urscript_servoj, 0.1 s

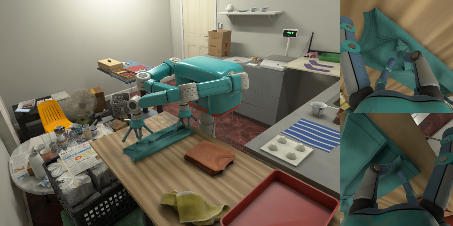R joints 89 13 -86 113 80 -77 28, 248 48 36, 0 6 -100, 0 100 6, 9, tips 0 -12 123, 92 0 111, 0 11 123, -92 0 112. L joints 98 8 -96 44 -74 74 -44, 557 -15 68, 7 1 -100, -12 -99 -1, 8, tips 0 10 122, 90 0 114, 0 -11 122, -88 0 115. Torso joints 472. Base. Camera 1027 943 760, -53 -71 -46, -78 62 -7
servoj([1.5521, 0.2242, -1.4931, 1.9692, 1.4012, -1.3451, 0.4931]) # right
rq_move(237) # right
set_thumb([0.000, -0.012, 0.123]) # right
set_index([0.092, 0.000, 0.111]) # right
set_middle([0.000, 0.011, 0.123]) # right
set_ring([-0.092, 0.000, 0.112]) # right
servoj([1.7037, 0.1357, -1.6668, 0.7617, -1.2844, 1.2983, -0.7719]) # left
rq_move(240) # left
set_thumb([0.000, 0.010, 0.122]) # left
set_index([0.090, 0.000, 0.114]) # left
set_middle([0.000, -0.011, 0.122]) # left
set_ring([-0.088, 0.000, 0.115]) # left
set_torso([0.472])
set_base([0.000, 0.000, 0.0000])

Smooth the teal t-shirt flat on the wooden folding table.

servoj([1.5393, 0.2517, -1.4877, 2.0052, 1.3724, -1.3220, 0.5040]) # right
rq_move(226) # right
set_thumb([0.000, -0.014, 0.123]) # right
set_index([0.096, 0.000, 0.108]) # right
set_middle([0.000, 0.014, 0.124]) # right
set_ring([-0.094, 0.000, 0.110]) # right
servoj([1.7208, 0.1732, -1.6639, 0.8100, -1.2804, 1.3057, -0.7383]) # left
rq_move(237) # left
set_thumb([0.000, 0.012, 0.123]) # left
set_index([0.095, 0.000, 0.110]) # left
set_middle([0.000, -0.013, 0.123]) # left
set_ring([-0.094, 0.000, 0.111]) # left
set_base([0.000, 0.000, -0.0001])
